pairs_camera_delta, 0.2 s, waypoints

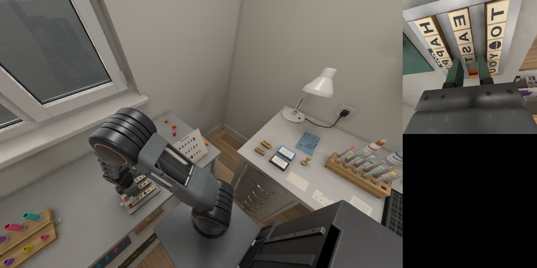R -333 278 683, -1 66 75, 69 55 -48, 30. Base. Camera 742, 0 -66 -75

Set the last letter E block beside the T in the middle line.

position x=-1 y=-14 z=-6 rotation rx=+0.0 ry=-4.0 rz=-4.5 | base forward=+0 left=+0 turn_left=+0.0
